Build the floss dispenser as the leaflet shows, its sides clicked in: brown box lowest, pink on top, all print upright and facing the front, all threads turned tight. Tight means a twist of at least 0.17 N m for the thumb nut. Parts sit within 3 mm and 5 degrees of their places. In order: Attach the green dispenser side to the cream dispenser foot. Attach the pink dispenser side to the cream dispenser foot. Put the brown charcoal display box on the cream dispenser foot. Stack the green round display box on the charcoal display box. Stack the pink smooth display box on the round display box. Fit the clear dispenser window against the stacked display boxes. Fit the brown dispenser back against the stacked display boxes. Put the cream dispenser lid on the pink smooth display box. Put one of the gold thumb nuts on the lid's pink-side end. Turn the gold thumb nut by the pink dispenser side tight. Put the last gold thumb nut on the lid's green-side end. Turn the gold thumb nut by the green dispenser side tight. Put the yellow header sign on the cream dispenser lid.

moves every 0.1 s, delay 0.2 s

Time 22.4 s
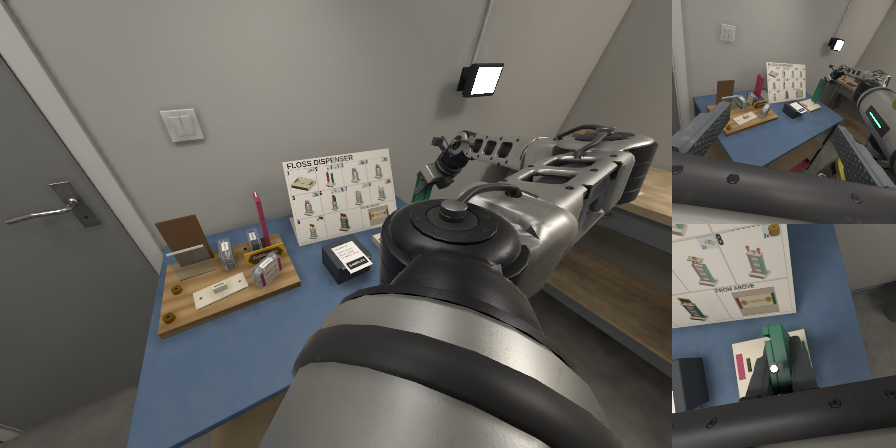C537 R572594413477585548590500544014e586533316 L401519207534516593594493467110e422566134 E434537

R500504500
R500504500
R500504500
R500502500
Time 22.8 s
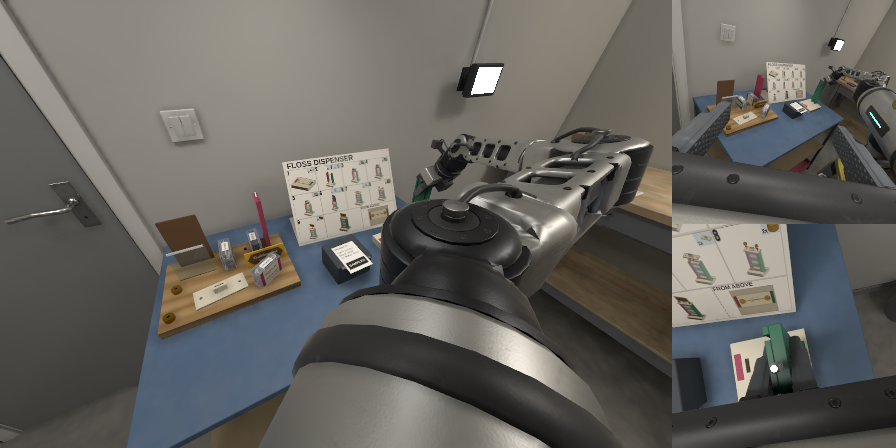C537 R572596413477585548590500544014e586534317 L401519207534516593594493467110e422566134 E434537

hold
hold
R500503500
R500507500
R500509500
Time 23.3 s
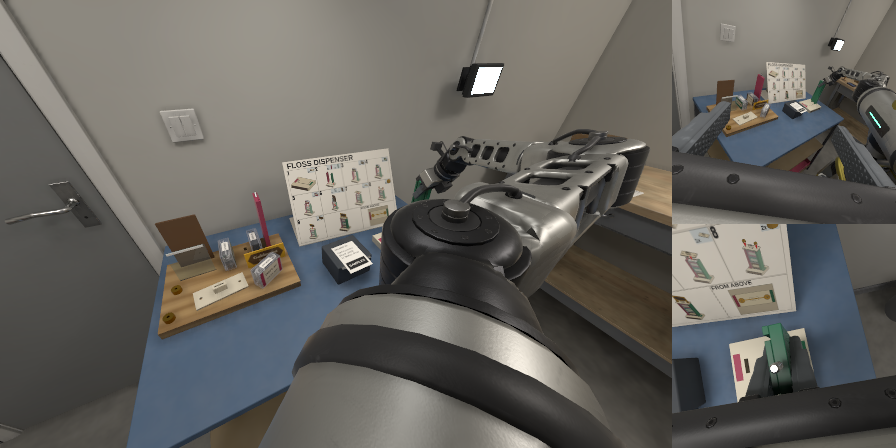C537 R572597413477585548590500544014e586534317 L401519207534516593594493467110e422566134 E434537

R500509499
R501508499
R501512500
R500516501
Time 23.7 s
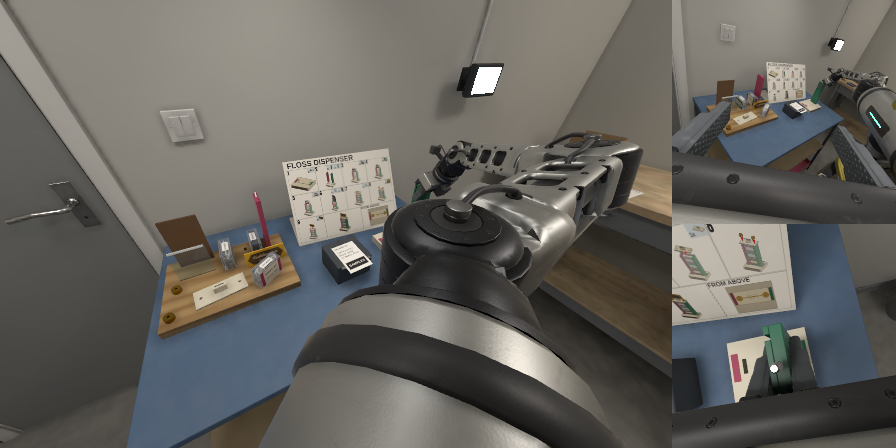C537 R572600414477585548590499544014e586536318 L401519207534516593594493467110e423566135 E434537

R500519501
R500519501
R500518500
R500514500
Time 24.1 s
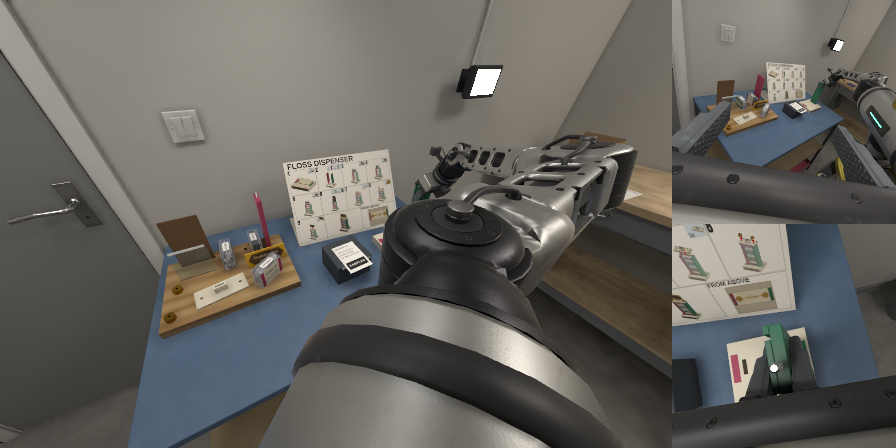C537 R572601414477584548590500543014e585536319 L401519207534516593594493467110e423566135 E434537

R500508500
R500504500
R500499500
R500497500
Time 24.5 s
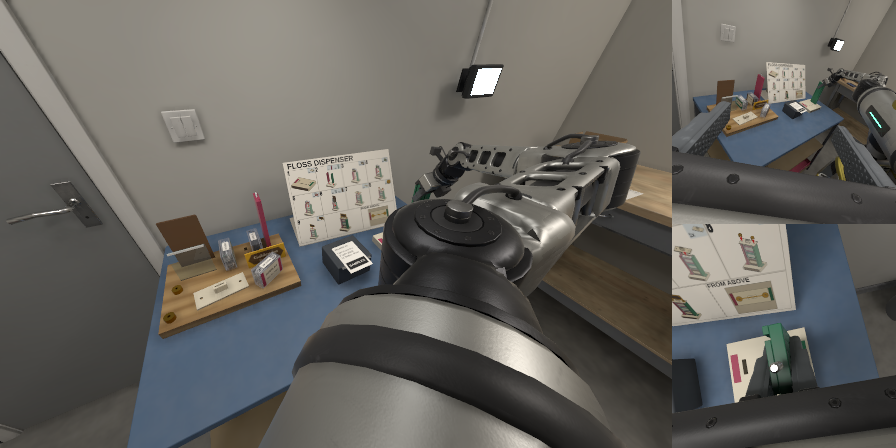C537 R572600414477584548590500543014e586535318 L401519207534516593594493466110e422566135 E434537

R500496500e501502499
R500495500e500502500
hold
hold
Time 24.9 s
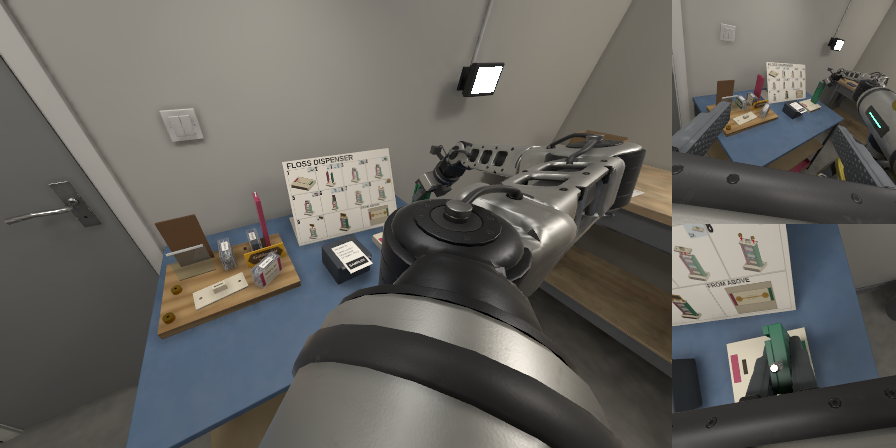C537 R572600413477584548590500544014e586537316 L401519207534516593594493467110e422566134 E434537

hold
R500498499
R500501499499501500531
hold
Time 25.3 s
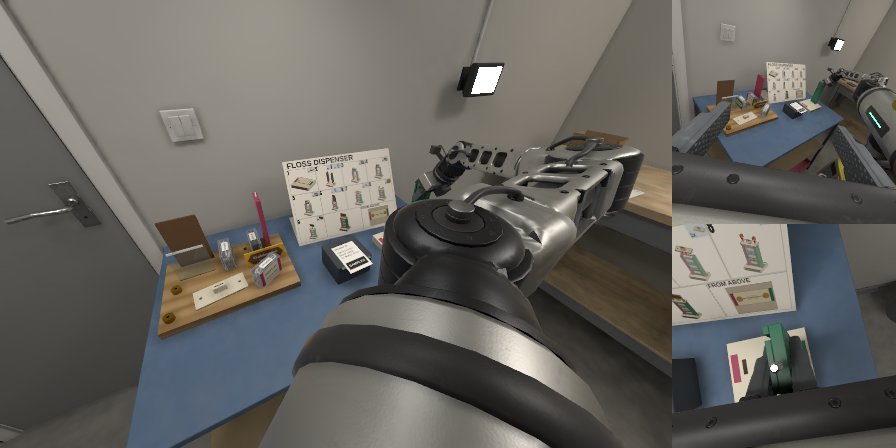C537 R572600413477584548590500544014e586536317 L401519207534516593594493467110e422566134 E434537

R500501498
hold
R502500499500500500500
R502492497
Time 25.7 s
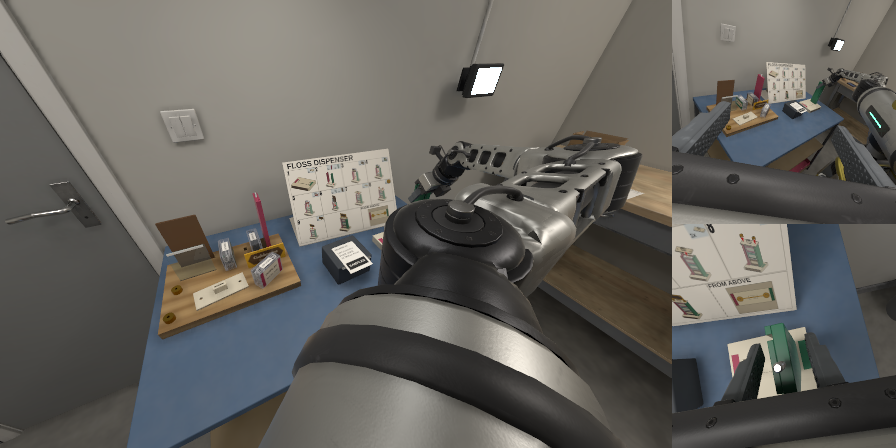C537 R571600413477585548590500543045e586536317 L401519207534516593594493467110e422566134 E434537

R502481495
R503470492
R503462491500501499500
R496457491
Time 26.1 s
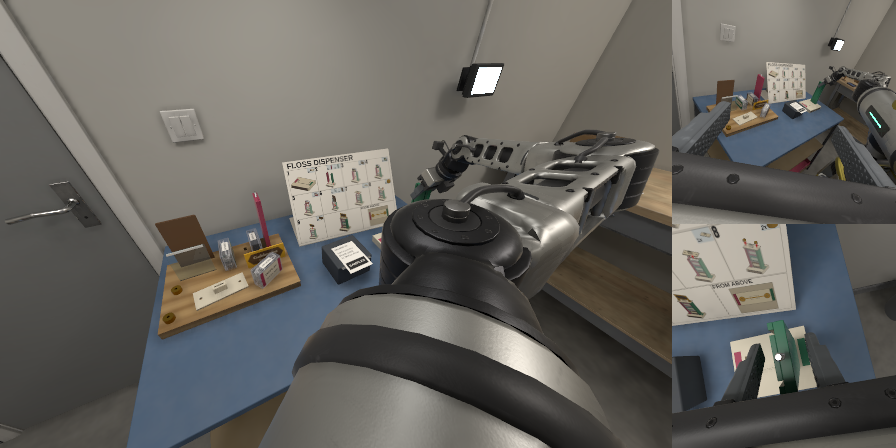C537 R573593411477585548590500543045e587532314 L401519207534516593594493467110e422566134 E434537

R486456492
R473464493e500482493
R461474493
R453484493
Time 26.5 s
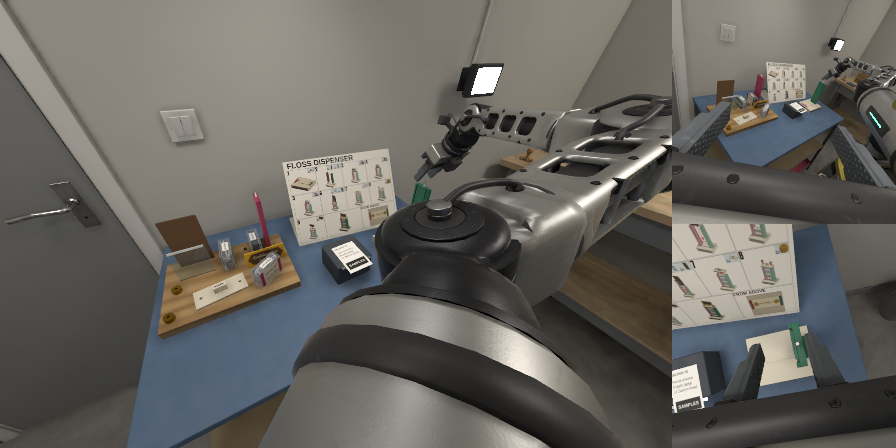C537 R569576408478585548590499543045e588524310 L401519207534516593594493467110e422566134 E434537

R450492492
R448498493
R448500493500500501503
R449502494
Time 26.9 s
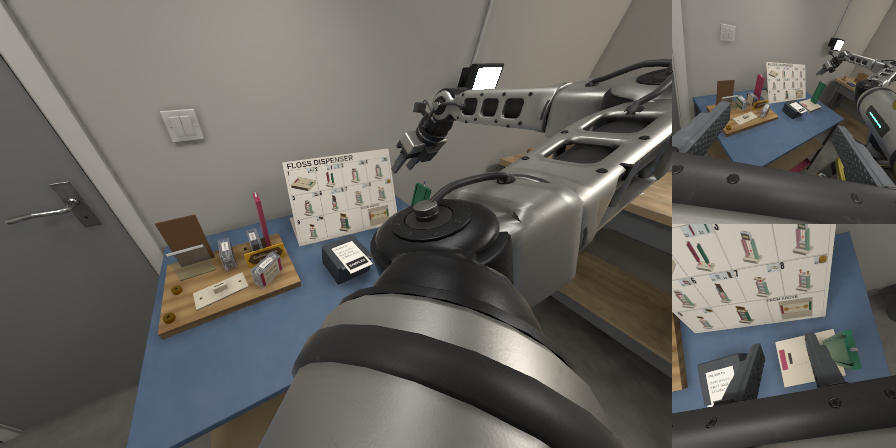C537 R546570405478585548590499543045e585515312 L401519207534516593594493467110e422566134 E434537

R449503494e486493517
R449504494e485498520
R449505494e483500522
R449505494e481503524
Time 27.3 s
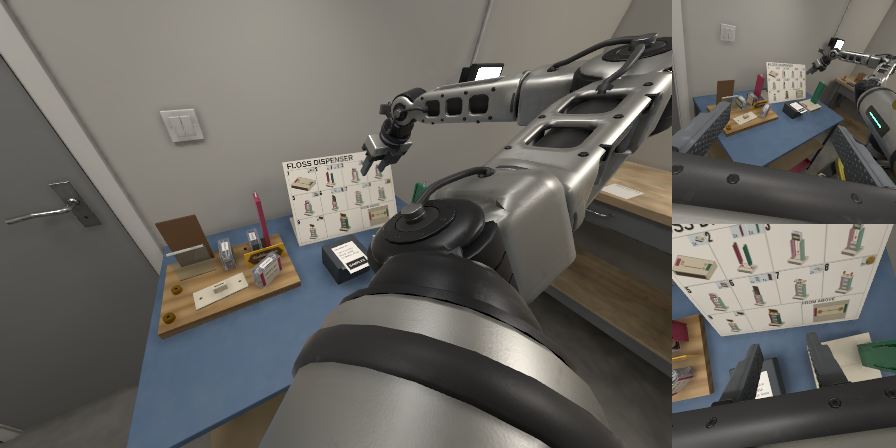C537 R523571402478585548590499543048e579511319 L401519207534516593594493467110e422566134 E434537

R449505493
R449505493
R450505494
R450504494
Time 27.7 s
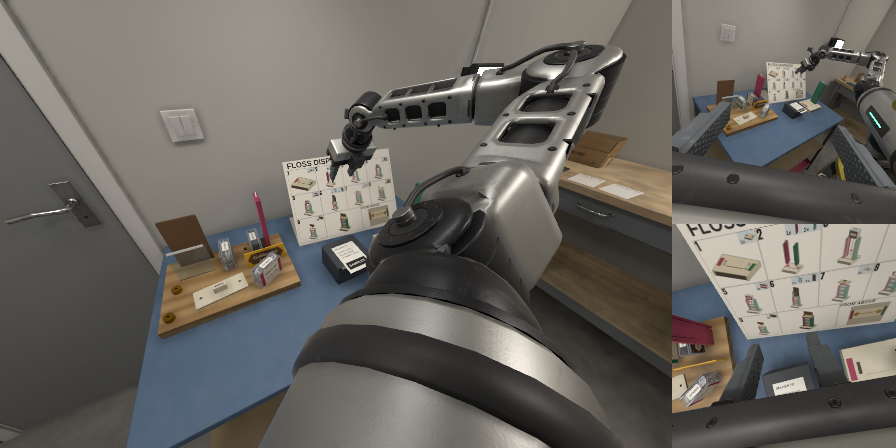C537 R503573399478585548590499543048e572512327 L401519207534516593594493467110e422566134 E434537

R449504494500500500503
R449504494
R449504494
R449504494
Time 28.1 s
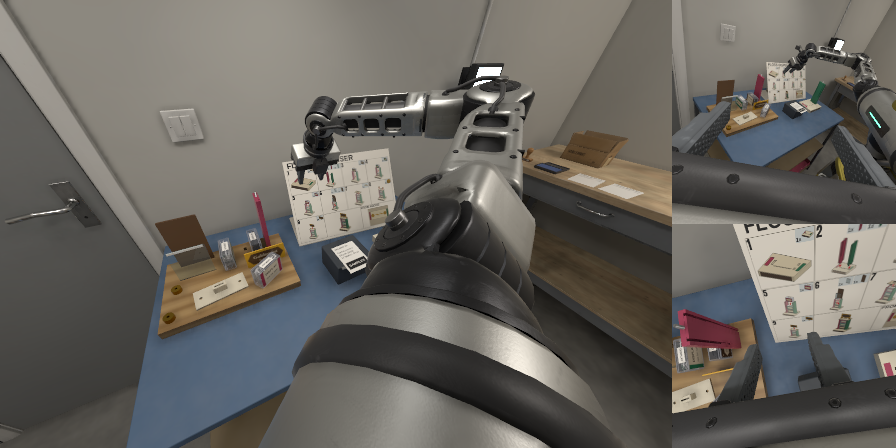C537 R478575396478585548590499543051e557526343 L401519207534516593594493467110e422566134 E434537

R449503493
R449503493e449541510
R451502494
R461502495501499501500
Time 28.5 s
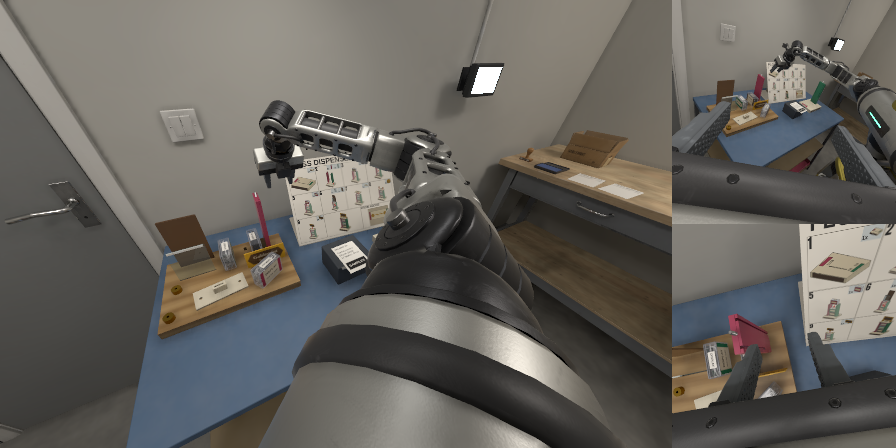C537 R456577394478585548591500542051e536547350 L401519207534516593594493467110e422566134 E434537

R473503496500498501500
R487502498
hold
hold
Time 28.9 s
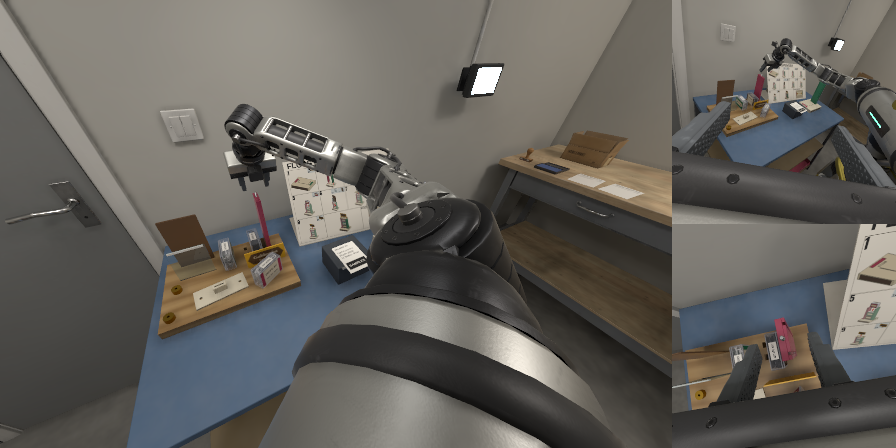C537 R444577392477585547590500544051e525552350 L401519207534516593594493467110e422566134 E434537

R500500500
R500501500
R499510503
R498520506
R496530508
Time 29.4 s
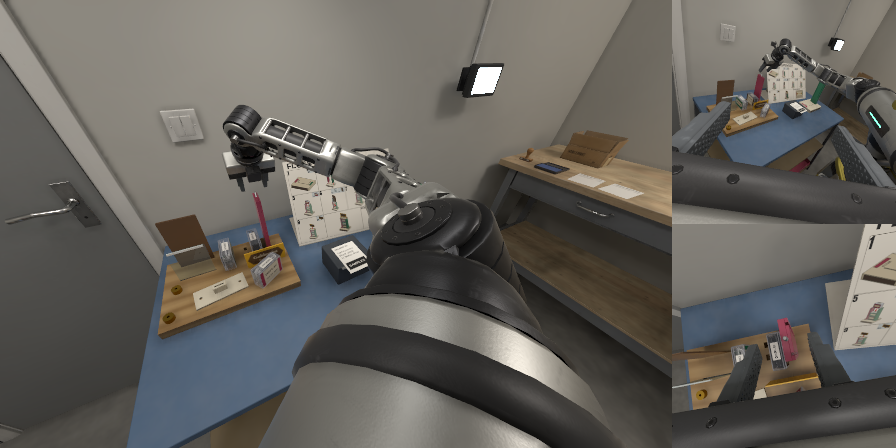C537 R444579393476585547590500544051e524553350 L401519207534516593594493467110e422566134 E434537

R495535509
R496533509501500500500
R496528507
R497522506
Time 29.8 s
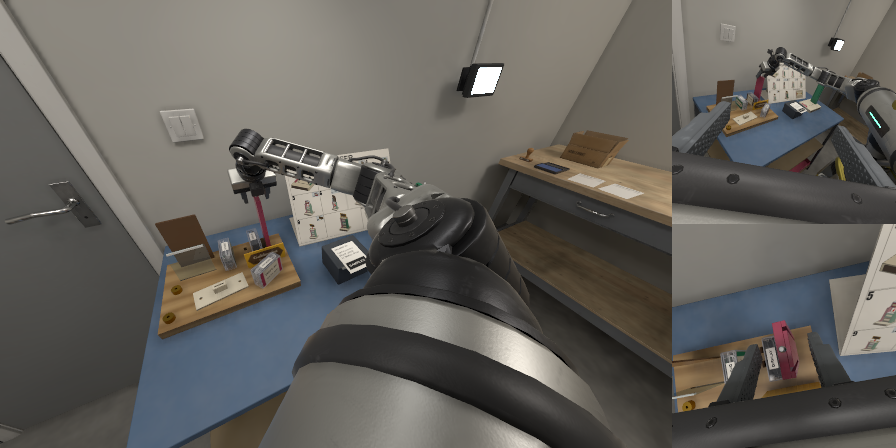C537 R442593396477585548590500544051e523557349 L401519207534516593594493467110e422566134 E434537

R498518505
R499510503
hold
hold
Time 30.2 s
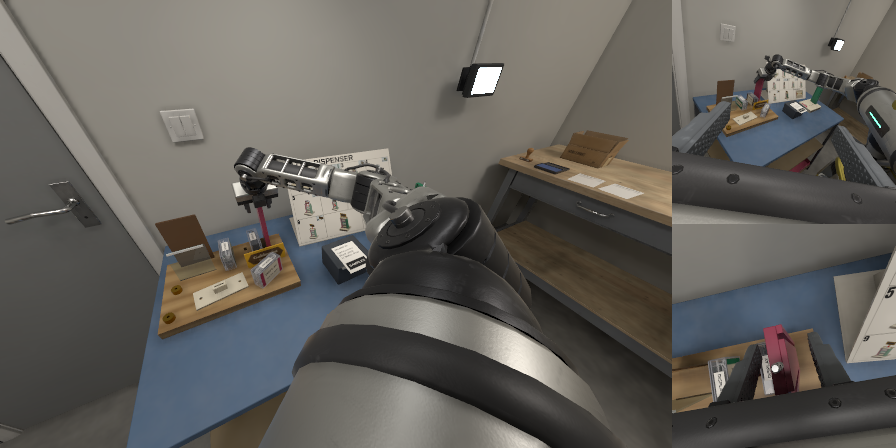C537 R441601399477585548590500544051e522559348 L401519207534516593594493467110e422566134 E434537

R500500500500500500460
R500500500500500500460
R500500500500500500460
R500500500500500500482
hold
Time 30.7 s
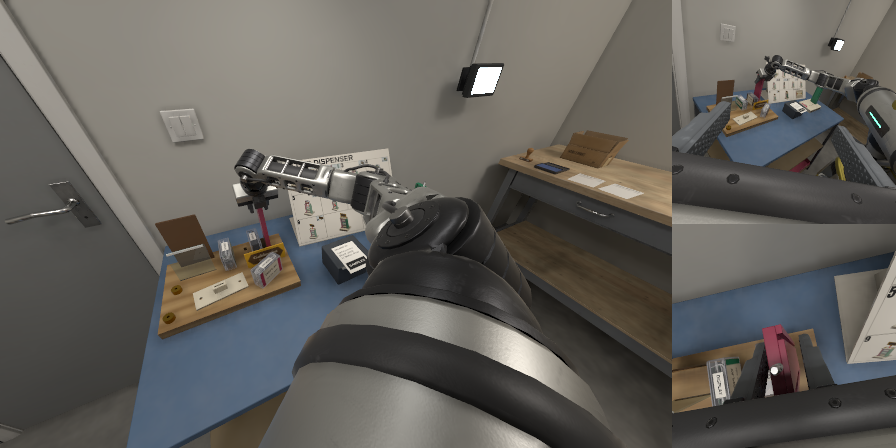C537 R441601399476585548590500544014e522559348 L401519207534516593594493467110e422566134 E434537

hold
R500491500
R502482500
R510473500499499500500
R520469500
